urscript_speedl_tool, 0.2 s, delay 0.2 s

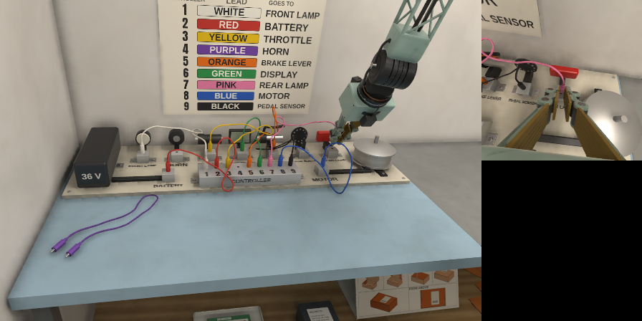R 350 473 1040, -10 82 57, 99 0 17, 11. Base. Camera 1414, 3 49 87, 100 -6 0

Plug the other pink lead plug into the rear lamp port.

speedl(in_tool([-0.013, 0.001, 0.016, 0.00, 0.00, 0.00]), a=5)
rq_move(255)
set_base([0.000, 0.000, 0.00])
